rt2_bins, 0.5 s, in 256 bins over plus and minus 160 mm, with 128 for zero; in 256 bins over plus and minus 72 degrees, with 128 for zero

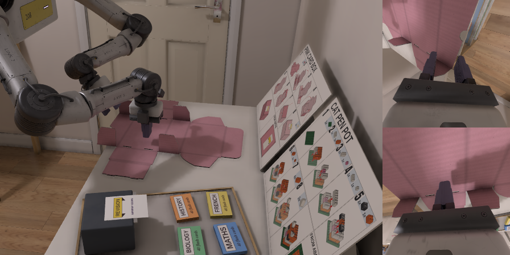R 483 -179 842, 0 0 -100, 100 -6 0, 0. L 331 -68 859, 58 -3 -82, -82 5 -58, 40. Base. Camera 728 -1199 1473, -9 86 -51, 99 12 3

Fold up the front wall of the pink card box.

0 127 128 99 128 128 128 254 140 127 88 128 128 128 146 128 128 128
